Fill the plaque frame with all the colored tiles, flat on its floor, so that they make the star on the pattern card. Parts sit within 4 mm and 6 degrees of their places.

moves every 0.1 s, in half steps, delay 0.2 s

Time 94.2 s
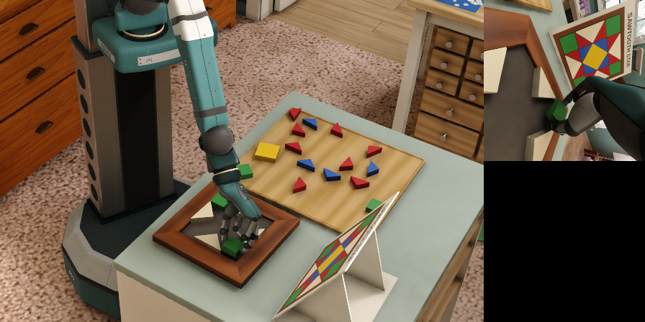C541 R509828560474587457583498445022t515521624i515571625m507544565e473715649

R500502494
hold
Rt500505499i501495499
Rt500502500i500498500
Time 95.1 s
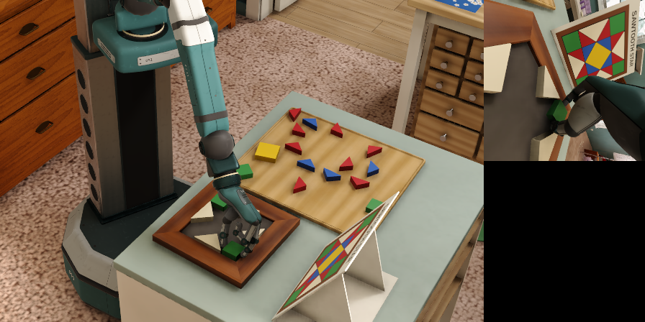C541 R509829560474587457583498445027t515517624i515574625m507544565e473716649

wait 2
R499486498
R500468503t500498500i500503501
R501452523505506493500m500499503
R503448548508514485500t500499500m500499506
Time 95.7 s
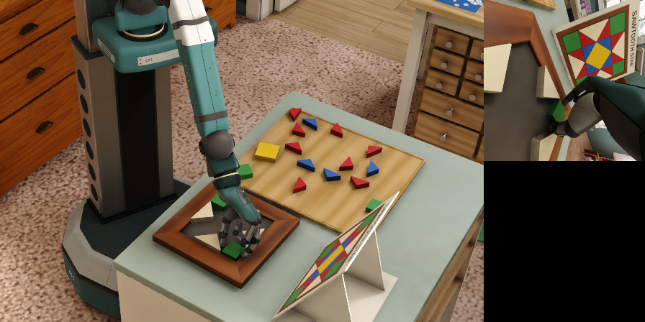C541 R509827560474587457583498445028t515517624i515576625m507544565e473714650

R503462580516524476500m500500506
R505484605522532467500m500500506
R506496619526536463500
R505500624526536463500m500500503
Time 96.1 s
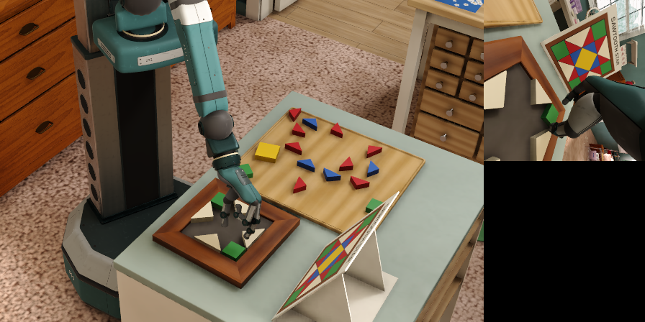C541 R509819575483594469573491432030t515516624i514578626m507544571e471703658

R505500624528536465500i501500499
R506500625528536465500
R506500625526534466500
R508504624528532468500
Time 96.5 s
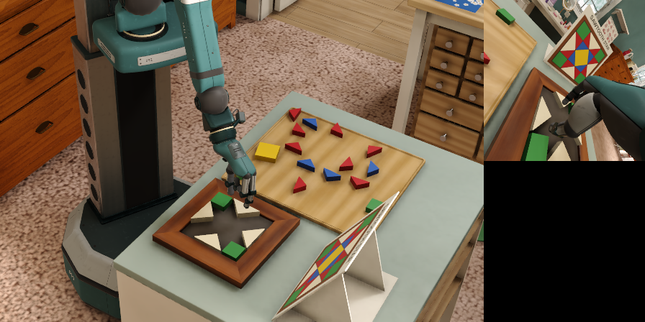C541 R511819598500599487554489417029t515516624i515578625m507544574e471693668

R507516614524526473500
R506526598520520480500
R507530571512510487500
R506524546508504493500
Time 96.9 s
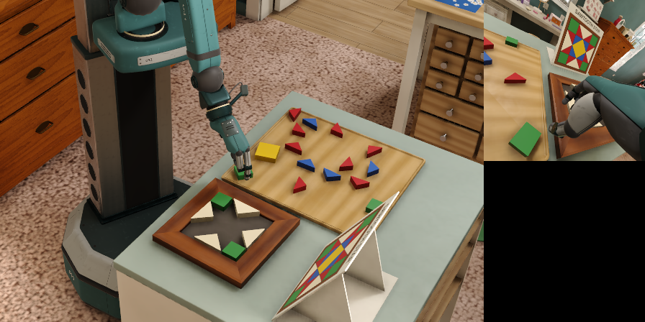C541 R512822625521598503532496405030t515516624i515578625m507544574e472690674

R504514523
hold
hold
hold
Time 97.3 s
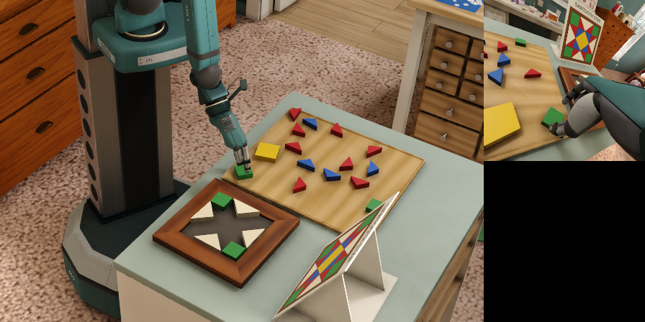C541 R513825631524597506530498405030t515516624i515578625m507544574e474691674

R503514500
R503528500
R502536499
R500532500t500505500i500496500
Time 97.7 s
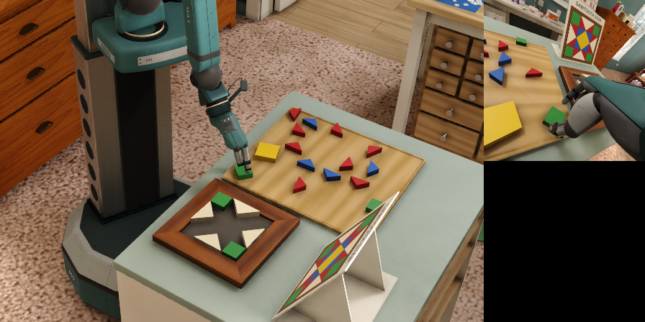C541 R513829631524597506530498405030t515516624i515578625m507544574e476693672

R498518501
R500506500t500505500
Rt500504500i500496500
Rt500501500i500500501
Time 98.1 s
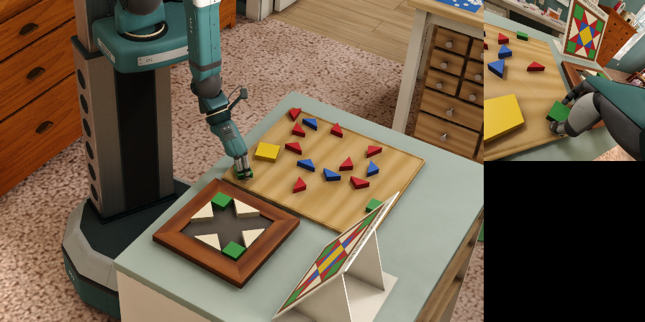C541 R513832631524597506530498405023t515521624i515574625m507544574e478696669

Rt500504499i500496500m500500499
Rm500500497
Rt500506499i500494499
R500500500498498501500m500500497
R500500500497490505500m500500497
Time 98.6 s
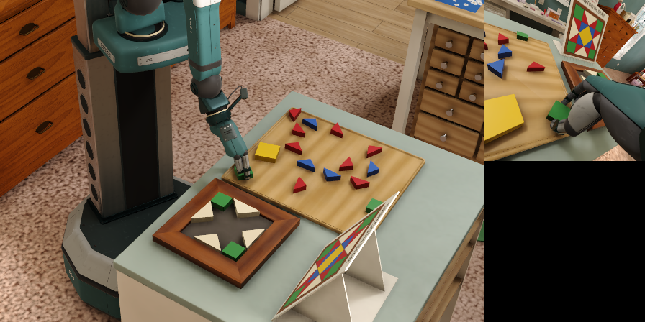C541 R513832631524597506530498405021t515522624i515573625m507544572e478696669

R503500500493482514500m500500497
R506500500492472521500m500500497
R506500500489464523500
R505500503486462526500
